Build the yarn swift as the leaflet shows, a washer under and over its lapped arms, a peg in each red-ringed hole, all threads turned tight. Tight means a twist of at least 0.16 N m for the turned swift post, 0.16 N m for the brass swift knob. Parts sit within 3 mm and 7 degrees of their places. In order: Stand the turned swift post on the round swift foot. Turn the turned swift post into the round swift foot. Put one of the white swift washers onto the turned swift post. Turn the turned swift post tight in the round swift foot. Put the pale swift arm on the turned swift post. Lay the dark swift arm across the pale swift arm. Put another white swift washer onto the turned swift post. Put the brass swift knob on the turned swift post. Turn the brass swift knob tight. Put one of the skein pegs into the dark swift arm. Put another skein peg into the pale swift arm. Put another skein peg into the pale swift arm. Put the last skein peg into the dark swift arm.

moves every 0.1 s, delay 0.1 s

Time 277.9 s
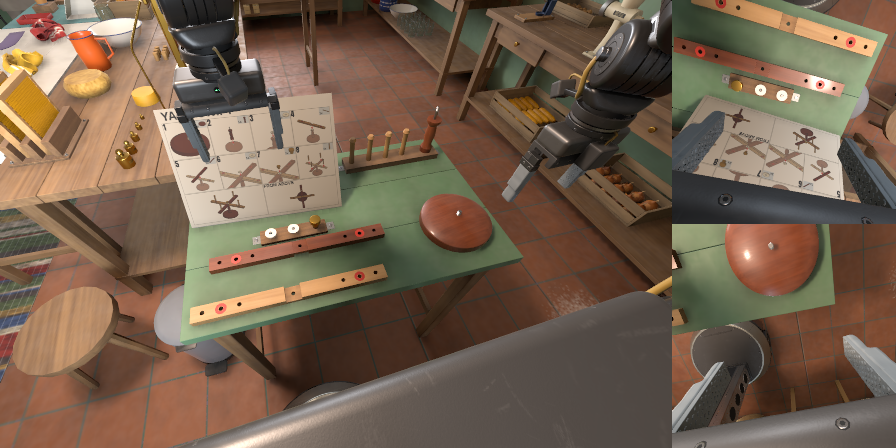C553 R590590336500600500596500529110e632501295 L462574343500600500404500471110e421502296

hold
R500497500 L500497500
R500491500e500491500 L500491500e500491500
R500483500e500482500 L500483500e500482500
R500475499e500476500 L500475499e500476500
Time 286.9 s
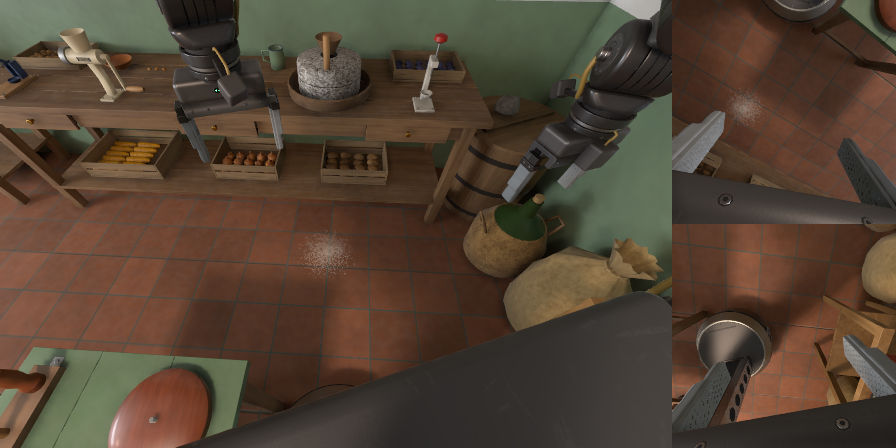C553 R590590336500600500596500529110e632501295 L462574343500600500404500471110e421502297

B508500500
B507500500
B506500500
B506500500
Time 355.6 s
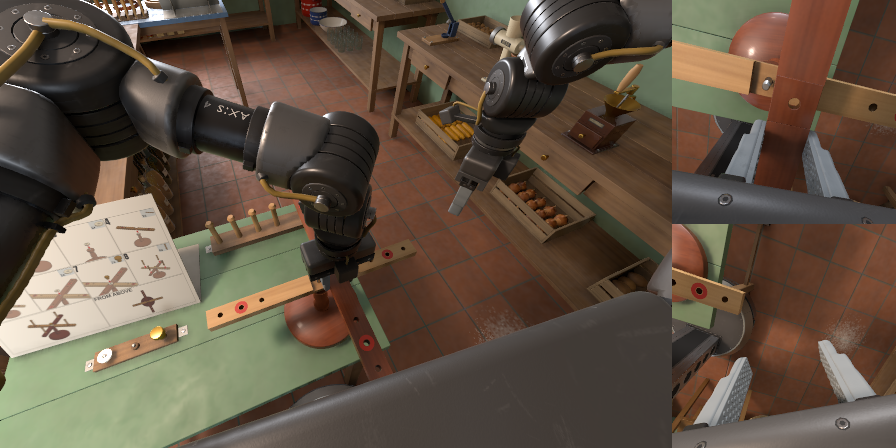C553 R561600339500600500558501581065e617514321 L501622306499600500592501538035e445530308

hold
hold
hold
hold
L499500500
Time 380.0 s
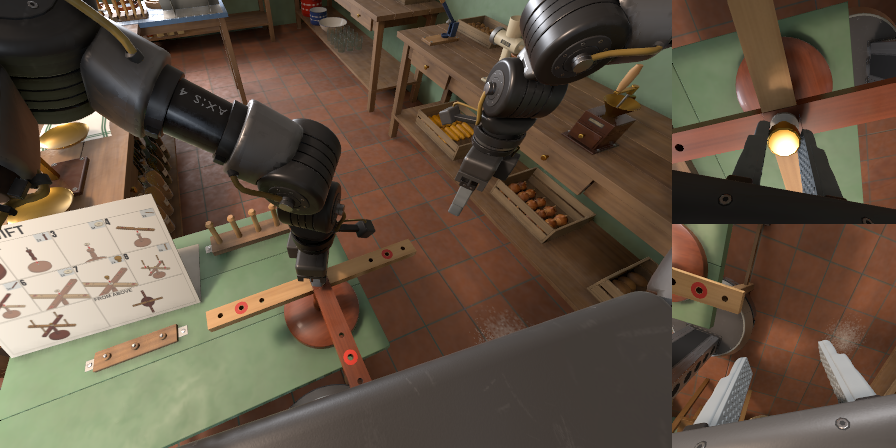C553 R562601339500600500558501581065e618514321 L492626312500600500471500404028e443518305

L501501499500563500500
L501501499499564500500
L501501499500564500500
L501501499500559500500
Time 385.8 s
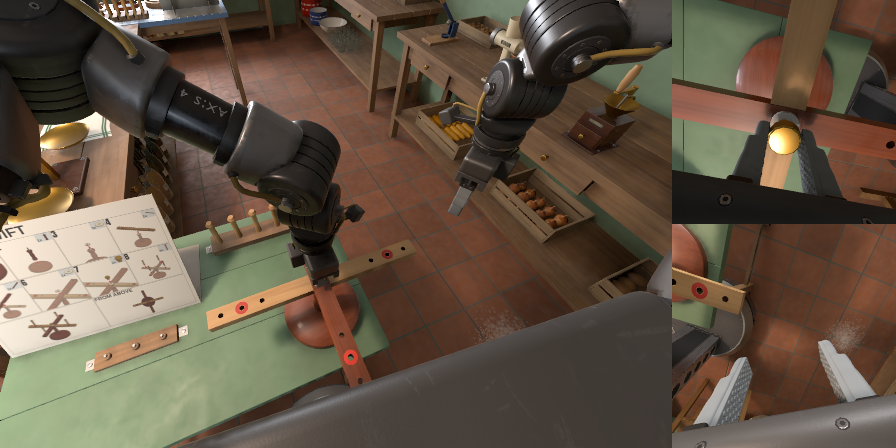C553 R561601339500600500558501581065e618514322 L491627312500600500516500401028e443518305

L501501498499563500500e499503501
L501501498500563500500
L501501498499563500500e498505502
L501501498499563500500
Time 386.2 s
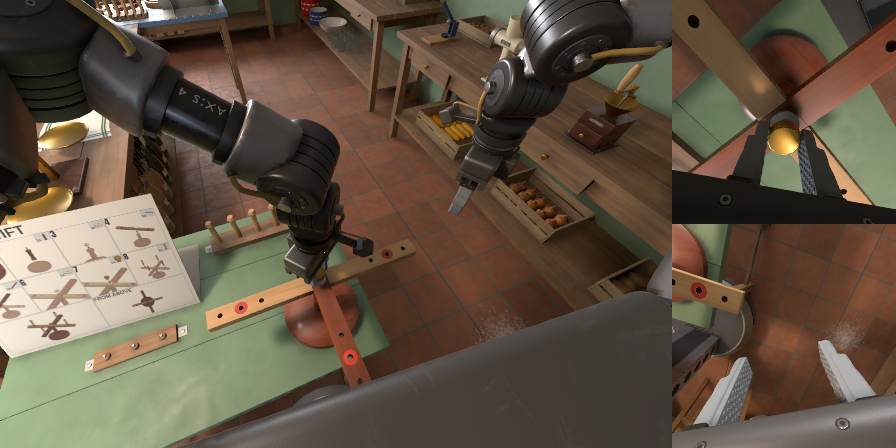C553 R561600339500600500558501581065e618514321 L491626312500600501434500425028e443518305

L501501497499563500500
L501501497499551500500
L501501497499528500500
L500501497499509500510
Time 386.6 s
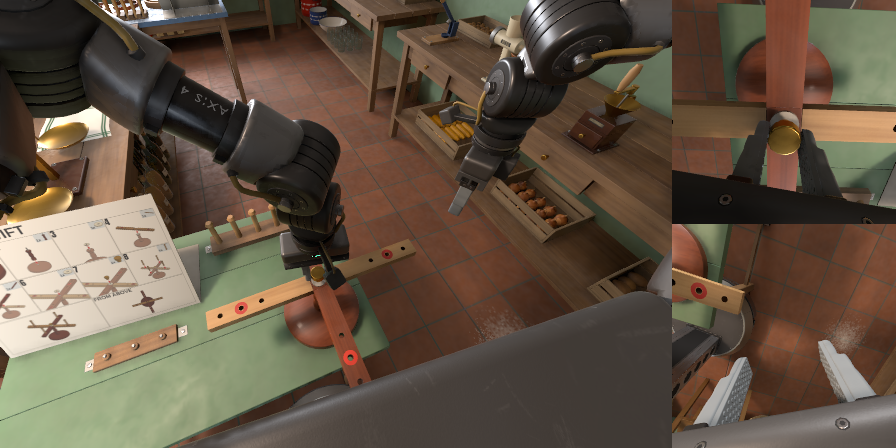C553 R561600339500600500558501581065e617514321 L492626312500600501400500491028e445516304

hold
hold
hold
L500500500500486500500
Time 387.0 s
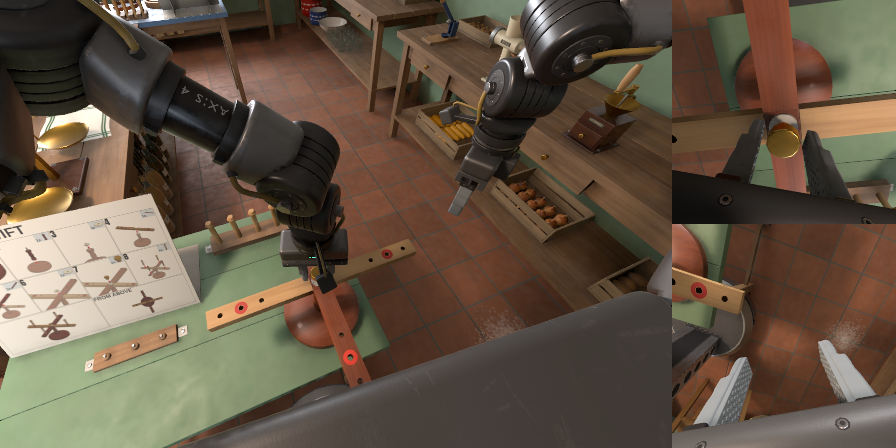C553 R561600339500600500558501581065e617514322 L492627311500600500400500495038e445516304

L500500500500463500500
L500500500500445500500
L500500500500438500500
L500499500500436500500
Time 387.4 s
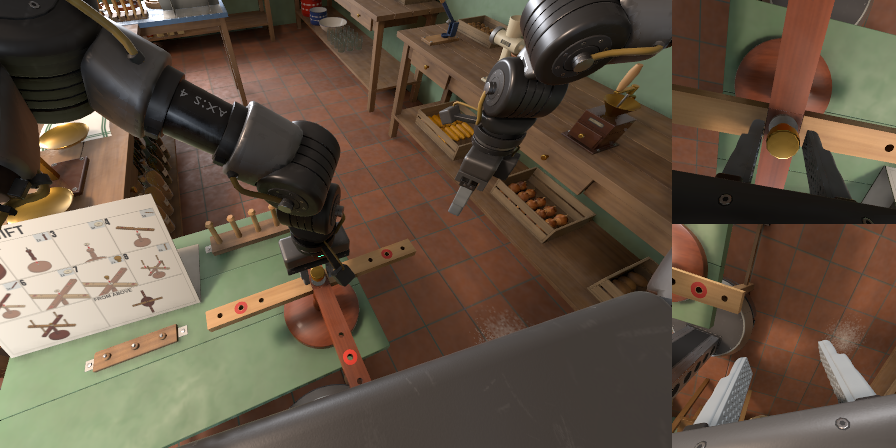C553 R561600339500600500558501581065e617514321 L492627311500600500417500444038e442520306

L500499500500436500500
L500500500500437500500
L500500500500437500500e495510503
L500500500500436500500
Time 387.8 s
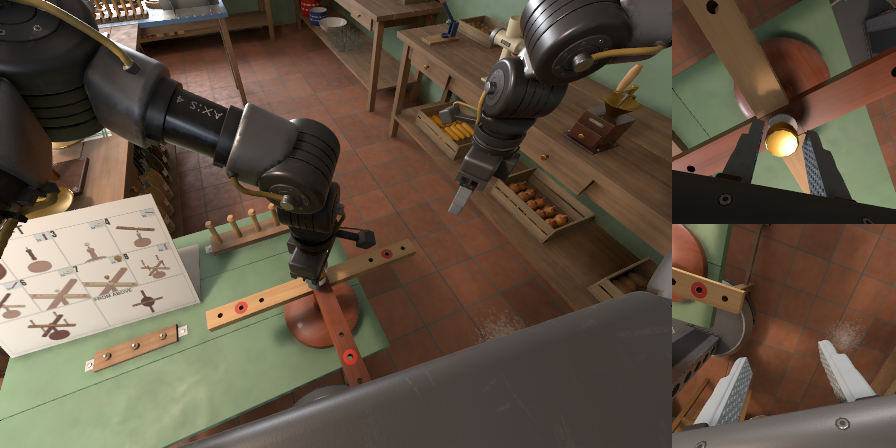C553 R561600339500600500558501581065e617514322 L492627311500600500491500400038e439525308

L500500500500436501500
L500500499500436500500
L500500500500437500500
L500499500500437500500
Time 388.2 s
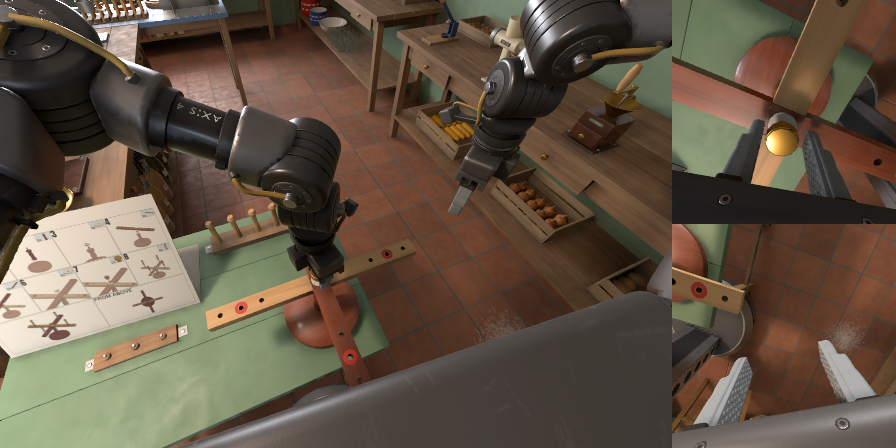C553 R561600339500600500558501581065e617514322 L492627311500600500572499431038e436531309

L499500500500437500500e496510502
L499500499500437500500e499506501
L500500499500437501500e501498500
L501499500500437501500
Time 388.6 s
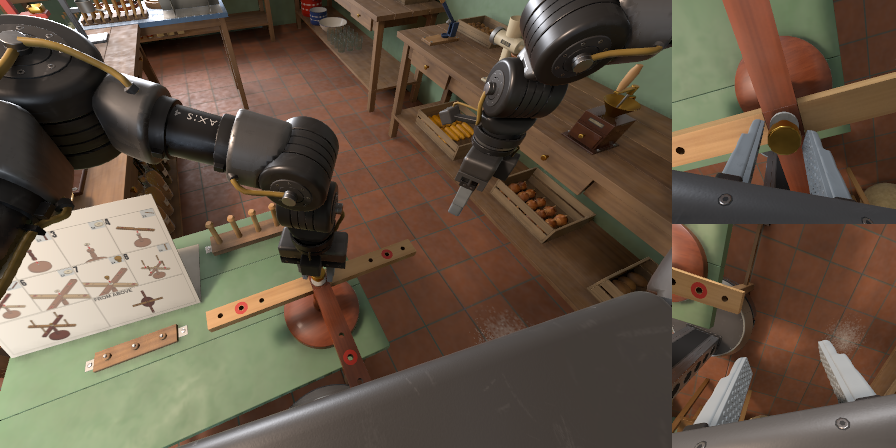C553 R561601339500600500558501581065e617514322 L492627311501600500599499512038e436533309

L500499500500437500500e500500500
L500500500500437500500e502495499
L499500500500437500500
L500500500500449500500
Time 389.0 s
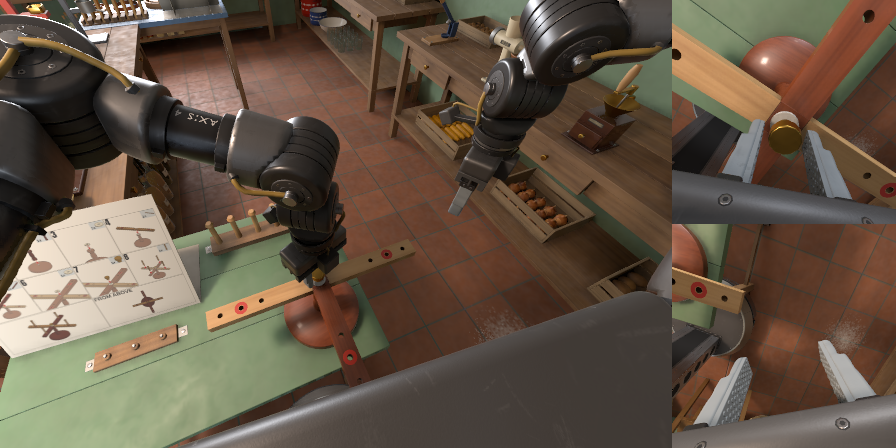C553 R561601339500600500558501581065e617514322 L492627311500600500555500584038e436533309

L500500500500473500500
L500500500500492500500
hold
hold
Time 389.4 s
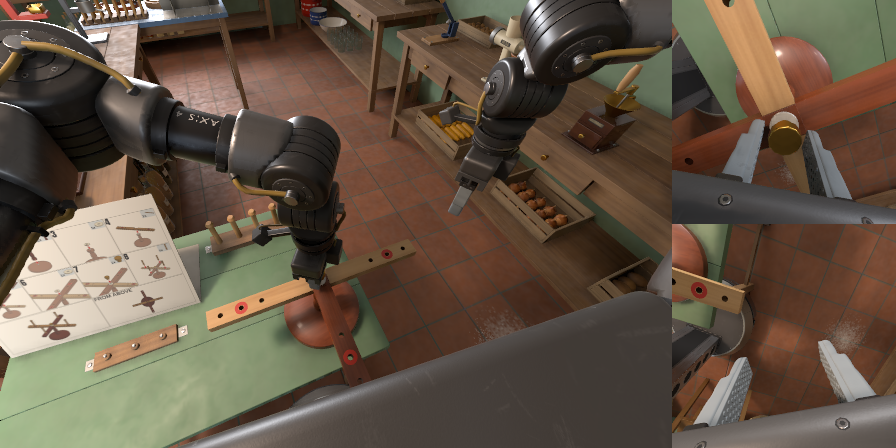C553 R561601339500600500558501581065e617514322 L492626311500600500522500598038e435534310

L500500499500500500480
hold
hold
hold
R497500501 L499500499500504500500
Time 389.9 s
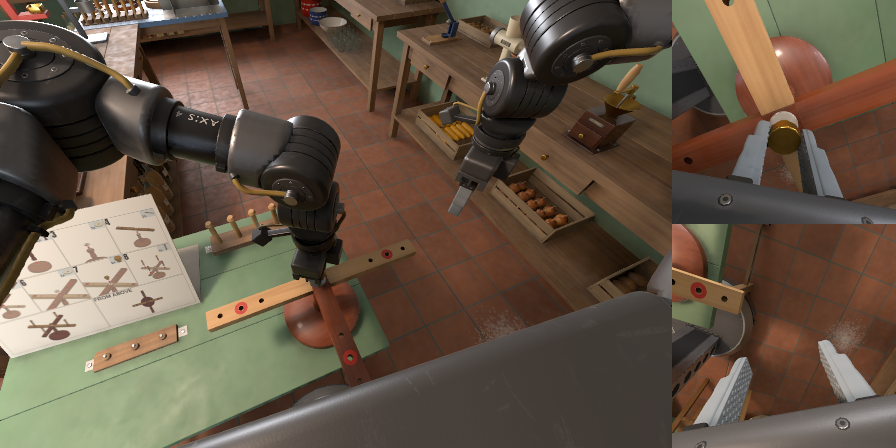C553 R561601339500600500558501581065e617514321 L492626311500600500522500598028e435534309

R485503508501500501500 L499501499500525500500
R470508518502500502496 L499502498500548500500e504490498
R455512526503500503500 L499502499500561500500
R446514530503500504494 L499502499500564500500
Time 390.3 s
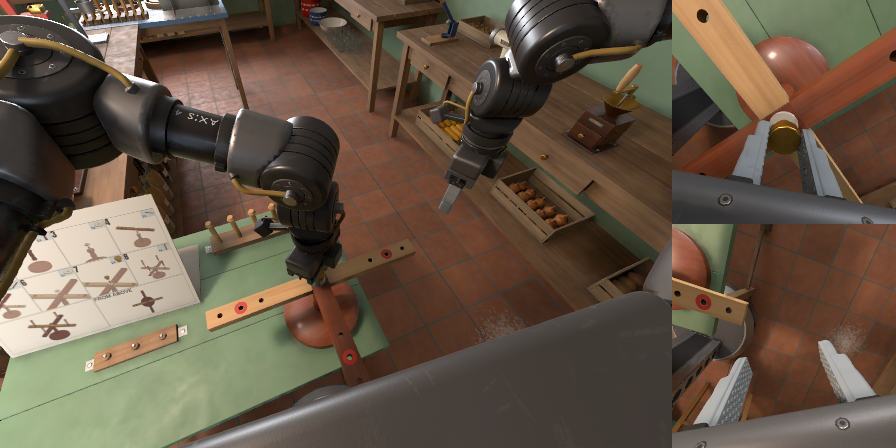C553 R553603344498600501558500581065e608514328 L491626312500600500560500580028e436531309

R442515530503500504500 L499502499500564500500
R441516529504500504500 L500502499500565500500
R441516526504500505500e451509522 L500502499500564500500e506487497
R440516524504500505495e451510519 L500502499500564500500
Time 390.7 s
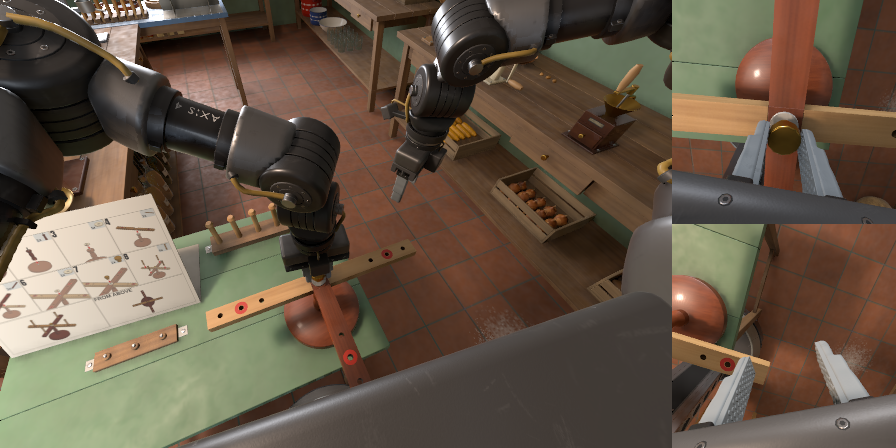C553 R531609356493600505558500581059e588517339 L492626311500600500600500504028e438526308

R440516522504500505500e450513516 L500502499500564500500
R439517521504500505500e450516514 L500502499500565500500
R438518519503500505500e449517511 L500502499500564500500
R438518517503500505495 L501502499500564500500
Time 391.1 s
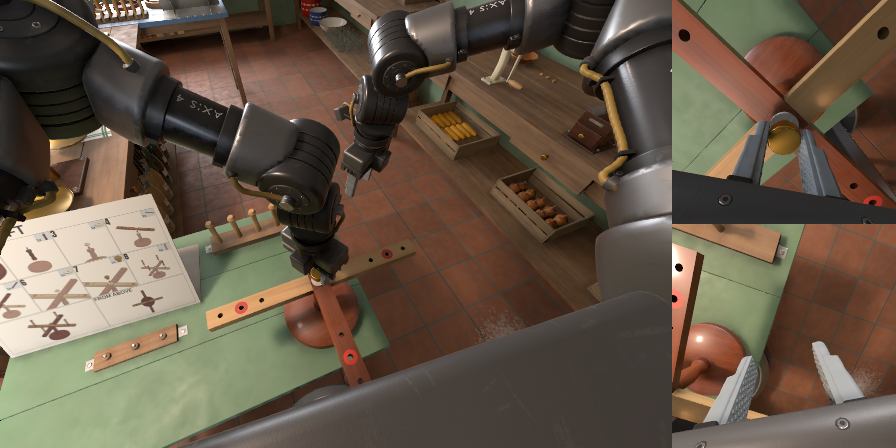C553 R506616364487599509558500581054e567523344 L492627312500600500566500425028e441521306

R438518514504500504500 L501502498500564500500
R438518512504500504500 L501502498499564500500
R438519510504500505500 L501502498499564500500e503498499
R439520508504500505495 L501502498500565500500e500503501
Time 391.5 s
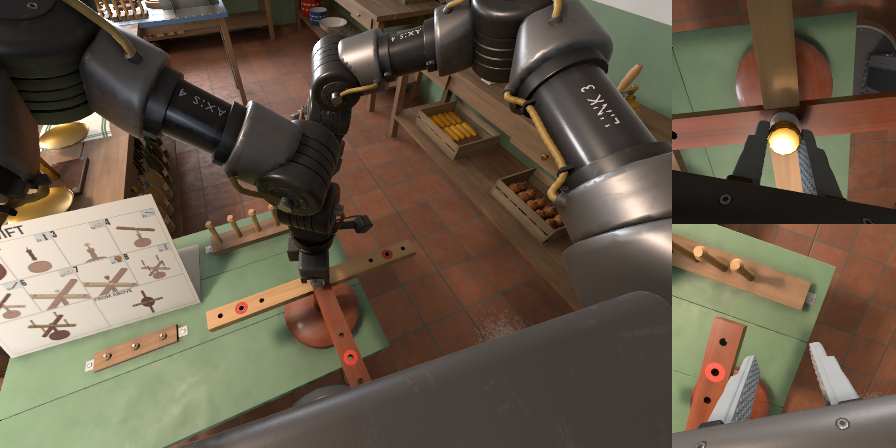C553 R481624369482597513558500581049e546532345 L492627312500600500484500401028e444518305

R439521506504500504500 L501502498499564500500
R438523505504500504500e444525487 L501502498499564500500e498505502
R439526503504500504500e444528482 L500502497499564500500
R444527501504500504500 L500502497499560500500
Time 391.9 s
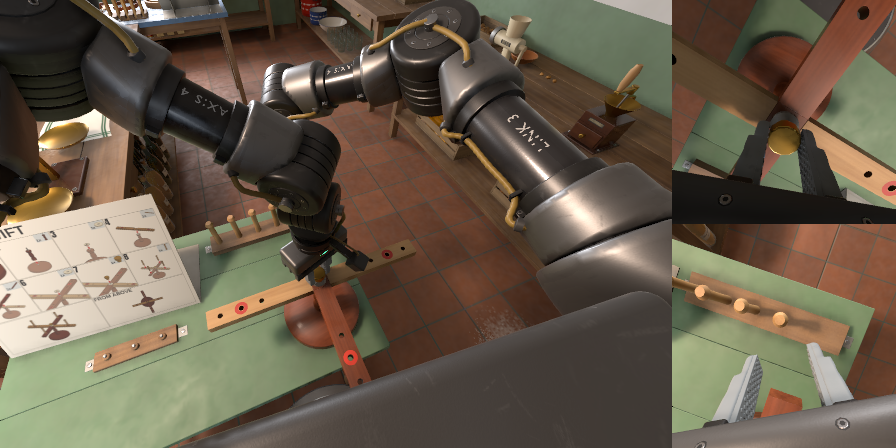C553 R456633372476596517558500581044e524543340 L492627312500600500413500450028e443518305

R456527499503500503500 L500502497499540500500
R471524499502500502497 L500502497499517500510
R486515500
R495507500501500501500
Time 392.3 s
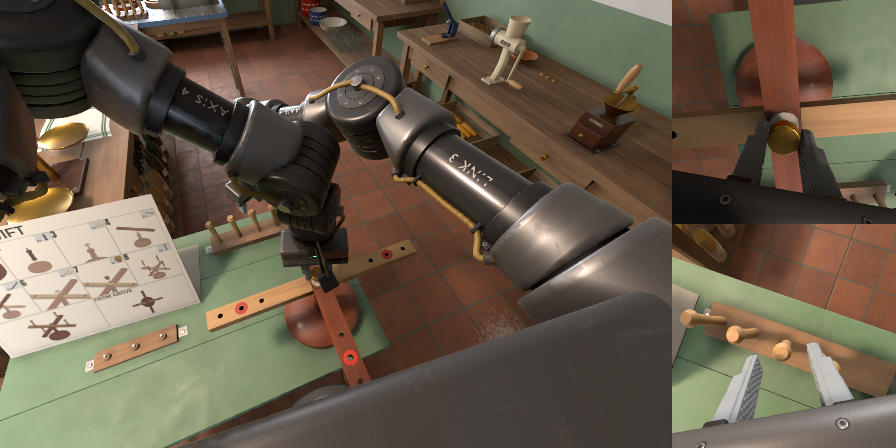C553 R440643371473594520558500581041e510554333 L492627312500600500400500494032e444517305

L501500499500501500500
R501500500 L501499500500497500500
L501499500500476500500
L500500500500453500500
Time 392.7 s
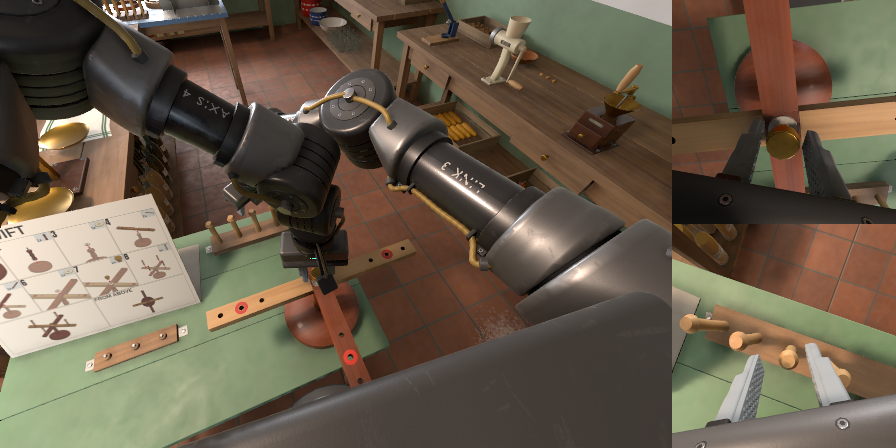C553 R440644371472594520558500581041e511554333 L492627311500600500401500489038e444518305

L499500500500441500500
L499500500500438500500
L500500500500437500500
L501500500500437500500
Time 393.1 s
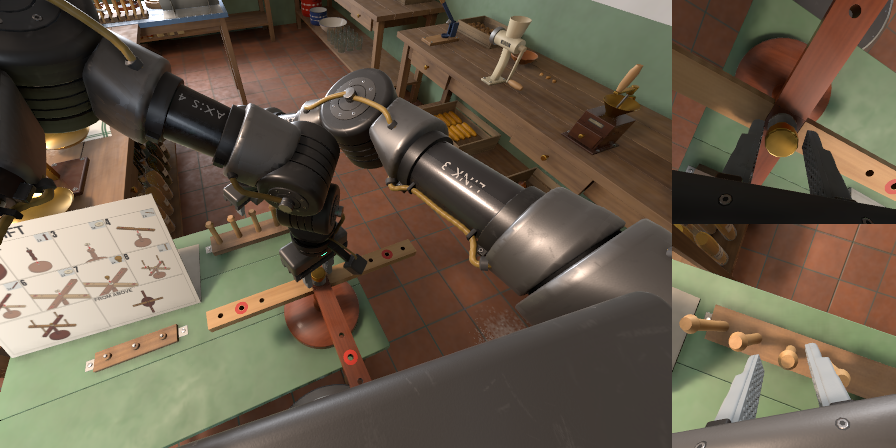C553 R440644372472594520558500581041e511554333 L492627311500600500439500421038e440523307

L500500500500437500500
L500500500500437500500e496508502
L500500500500437500500
L500499500500437500500
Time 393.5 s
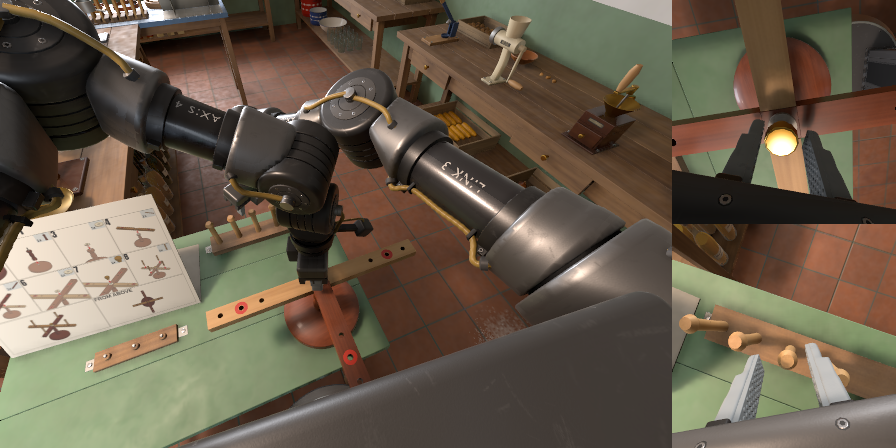C553 R440644372472594520558500581041e511554333 L492627311501600500522500402038e438527308

L500499500500437500500
L500500500500438501500
L500500500500438500500
L501500500500437500500
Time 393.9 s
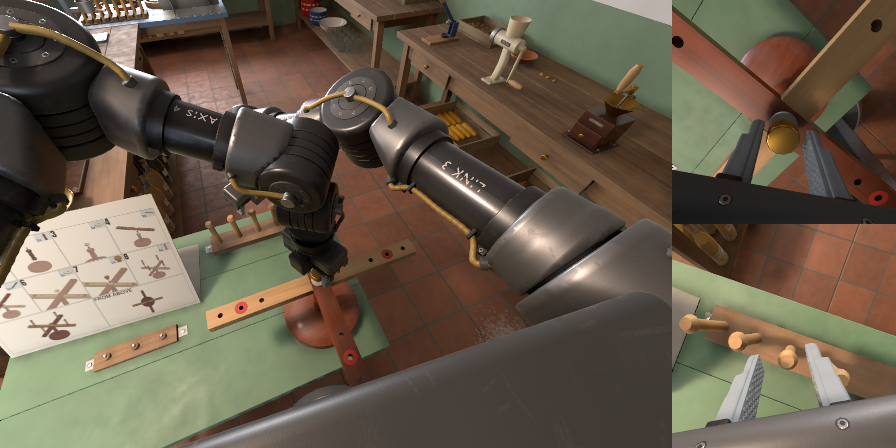C553 R440644372472594520558500581041e511554333 L492627311500600500589500455038e436532309

L500500500500438500500e501501500
L500500499500438500500e503496499
L500500499500438500500
L500499500500437500500e501499500
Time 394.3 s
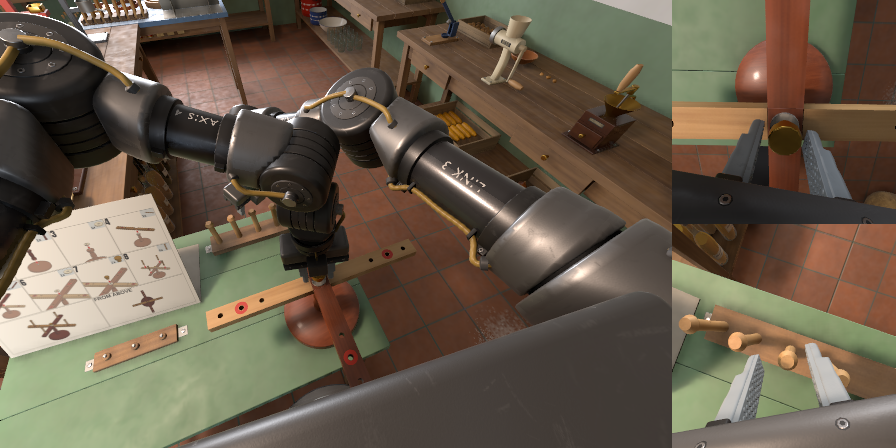C553 R440644372472594520558500581041e511554333 L492627311500600500592499539038e436533309

L500499500500438500500e501498500
L500500500500438500500e501500500
L500500499500438500500e503497499
L500499500500441500500
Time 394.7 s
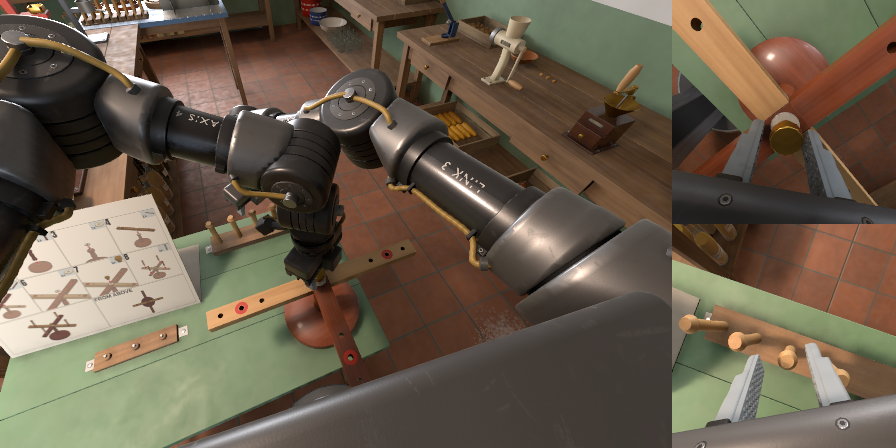C553 R440644372472594520558500581041e511554333 L492627311500600501529499596038e436533309

L500499500500461500500
hold
hold
hold
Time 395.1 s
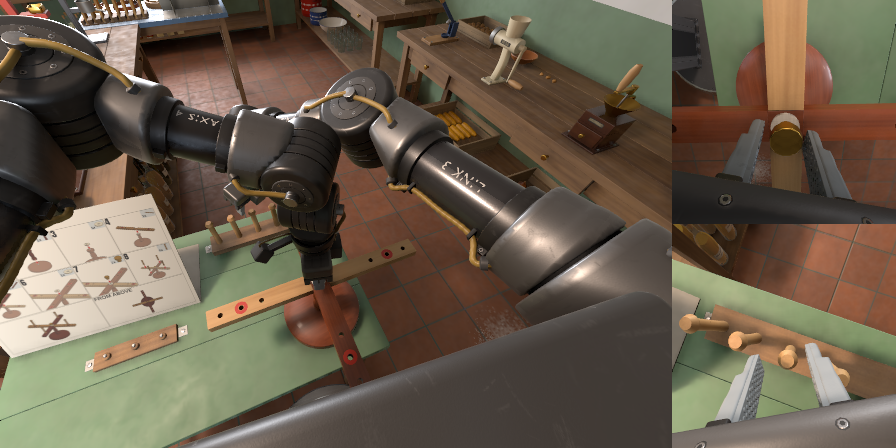C553 R440644372472594520558500581041e511554333 L492626311500600501484499599038e436533309

hold
L500500500500500500480
hold
L500500500
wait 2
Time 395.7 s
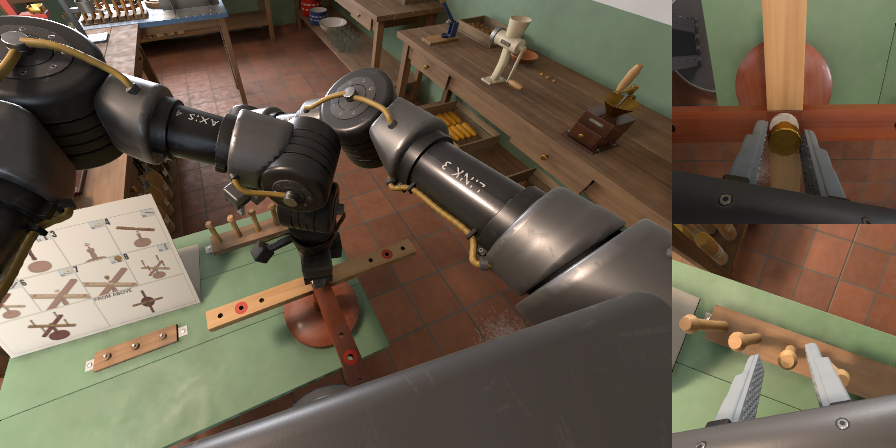C553 R440644372472594520558500581041e511554333 L492626312500600501484499599029e436533309

hold
Le504490498
L501500498e509477495
Le515468492
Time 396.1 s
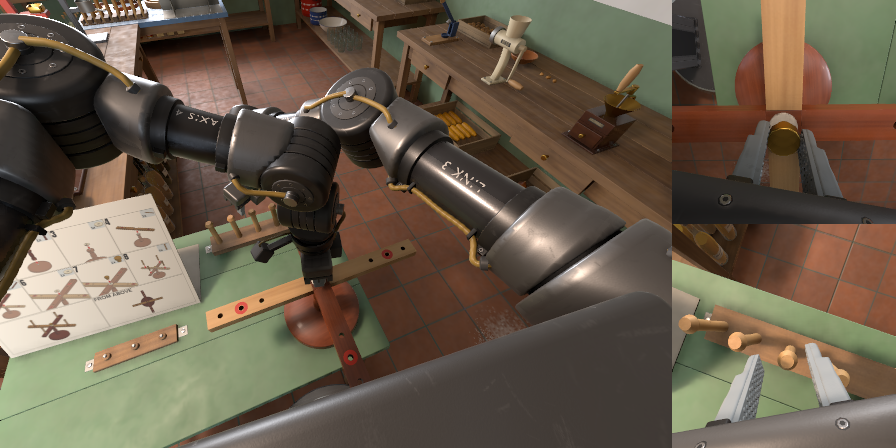C553 R440644371472594520558500581041e511554333 L492626312500600501484499599028e438529308

Le516468491
Le517470490
R500502500 L501501498499507500500e514479492
R500509501 L501502499499528500500e505495498
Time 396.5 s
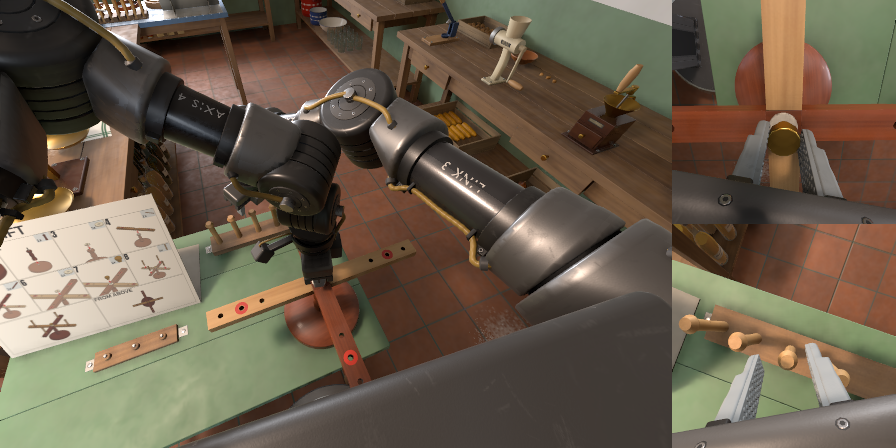C553 R440644372472594520558500581041e511554333 L492627312500600501485499599028e444518305

R500515501 L501503499499549500500
R500516501 L501503499499560500500e497508503
R500515500 L501503498499562500500
R501515500 L501503498499562500500e511489495
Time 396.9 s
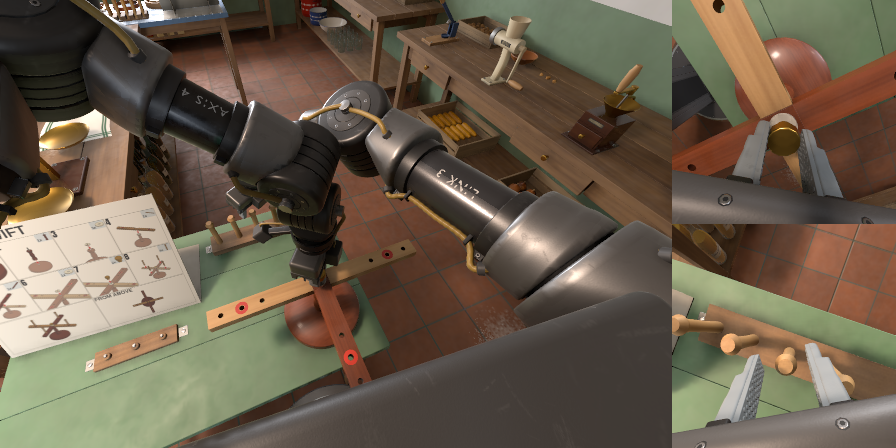C553 R440650372472594520558500581041e510559332 L492627312500600501548499588028e443519305

R500513500 L501503498499562500500
L501503498500562501500e510492496
R500502500500500500470 L501503498500563501500
L501503498499563500500e500503501
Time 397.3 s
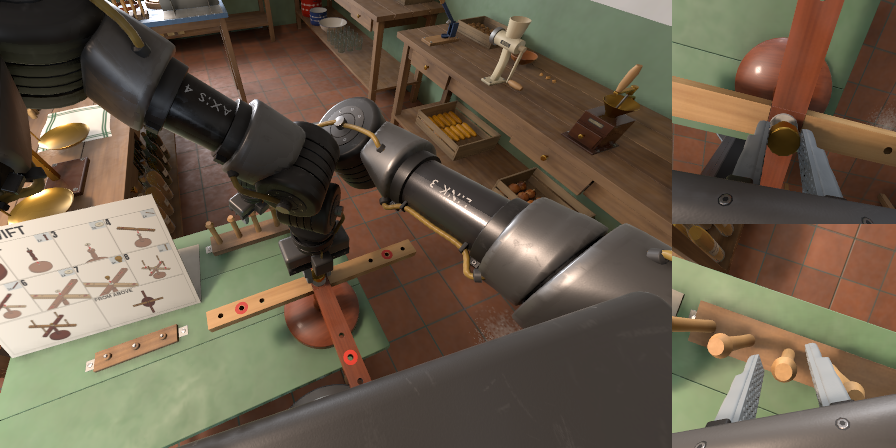C553 R440654372472594520558500581041e508562331 L492627312500600501598500521028e447514303

L500503498499562500500
L500503498499562501500e501503501
L500503498500562501500e500504502
L500504498500563501500e499506503
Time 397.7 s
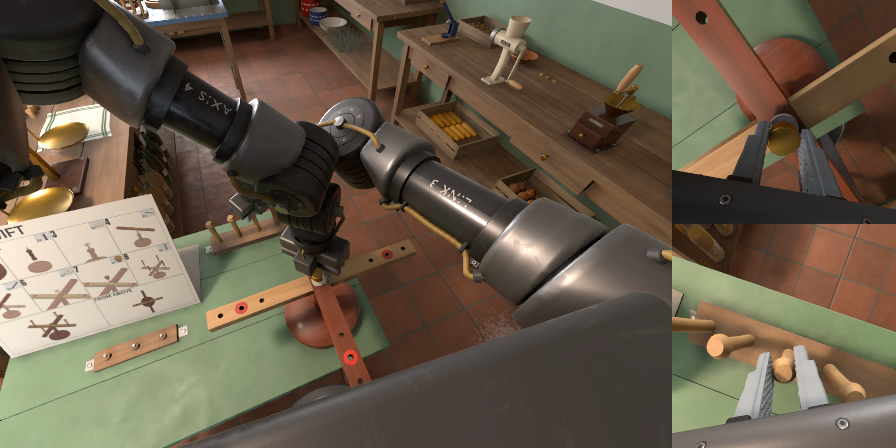C553 R440654372472594520558500581020e508562331 L492627312500600500580500440028e447514303

R500497500 L500505498500562500500e498508503
R500491500 L500505498500561500500e491517507
R500484500 L500505498500561501500e491516507
R500481500 L500505499500562500500e494515506
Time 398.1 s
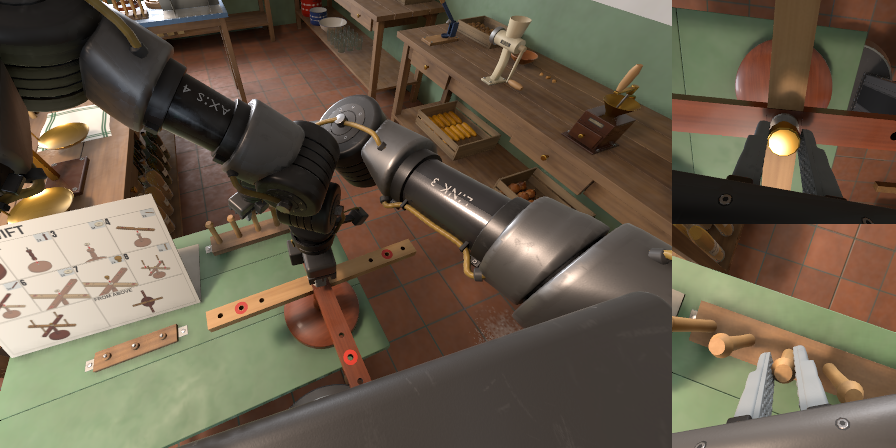C553 R439652372472594520558500581020e509560332 L492627312500600500507500400028e444517305

R501483500 L500505499500559500500e498508503
R500489500 L500505499500546500500e501504501
L500505499500535500500
L500504499500530500500e501503501
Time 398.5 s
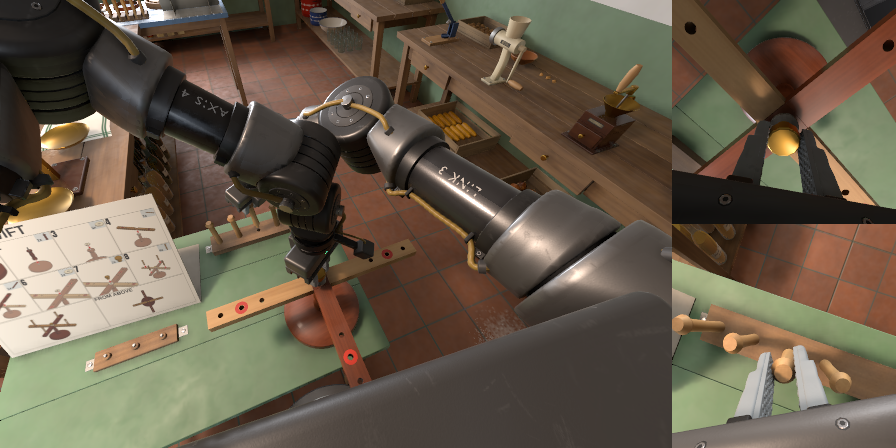C553 R440646372473594520558500581020e510556333 L492627312500600500439500420028e444518305

R500500501 L500504499500528500500e496510504
L500504499499525500500e497508503
L500504499499521500500
L500504499500516500500
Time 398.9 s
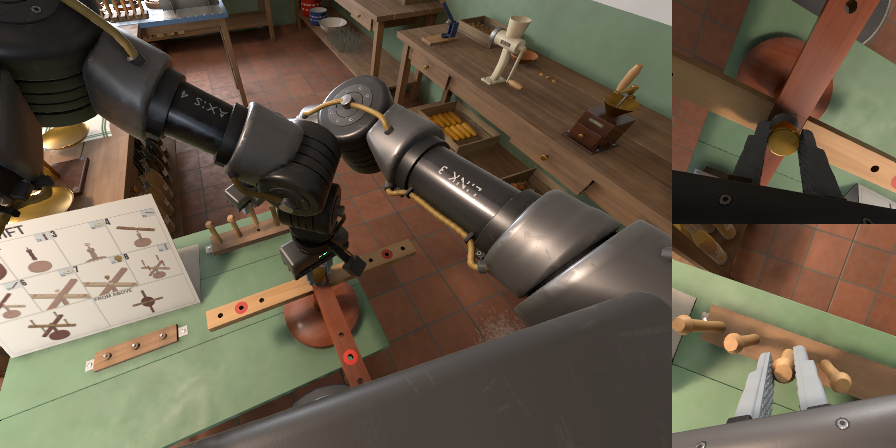C553 R440646372473594520558500581020e510556333 L492627312500600500416500446028e443519306

L500504499500511500500
hold
hold
hold
